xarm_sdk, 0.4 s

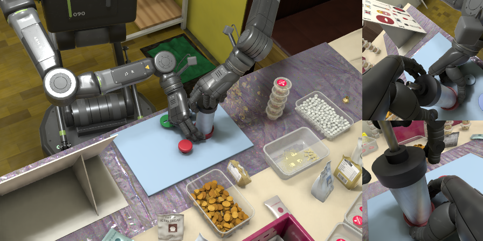R 494 249 28, 36 63 -69, 87 -49 1, 54, tips 14 12 124, 23 82 126, 7 82 125, -10 43 56, -22 42 51. L 497 256 142, 1 0 -100, -14 99 0, 67, tips 15 -6 124, 24 -88 126, 6 -88 126, -10 -41 65, -21 -39 59. Base. Camera 1321 -130 1139, -60 23 -77, 29 96 6
right.set_servo_cartesian([494.0, 249.2, 28.4, 179.2, -46.2, 61.1])
right.set_gripper_position(482)
right.move_thumb(14.5, 12.2, 124.3)
right.move_index(23.4, 81.7, 125.6)
right.move_middle(6.8, 81.8, 125.0)
right.move_ring(-10.0, 43.1, 55.8)
right.move_little(-21.8, 42.0, 51.2)
left.set_servo_cartesian([497.0, 255.6, 141.7, -179.9, 0.7, -171.7])
left.set_gripper_position(594)
left.move_thumb(14.7, -5.8, 124.4)
left.move_index(24.1, -87.7, 126.0)
left.move_middle(6.0, -88.0, 125.6)
left.move_ring(-10.0, -40.7, 64.9)
left.move_little(-21.2, -38.8, 58.6)
base.move(0.0, 0.0, 0.0)

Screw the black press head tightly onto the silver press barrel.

right.set_servo_cartesian([493.7, 249.0, 25.9, 179.7, -46.0, 60.7])
right.set_gripper_position(354)
right.move_thumb(16.1, 45.4, 116.3)
right.move_index(22.0, 64.8, 123.5)
right.move_middle(6.2, 63.2, 121.0)
right.move_ring(-10.4, 42.6, 55.7)
right.move_little(-21.3, 41.5, 51.6)
left.set_servo_cartesian([496.3, 254.7, 141.9, -179.7, 1.1, -132.0])
left.set_gripper_position(598)
left.move_thumb(14.7, -5.9, 124.5)
left.move_index(24.1, -87.8, 125.9)
left.move_middle(6.0, -88.2, 125.7)
left.move_ring(-10.0, -40.8, 66.3)
left.move_little(-21.6, -38.9, 60.0)
base.move(0.1, 0.0, 0.0)
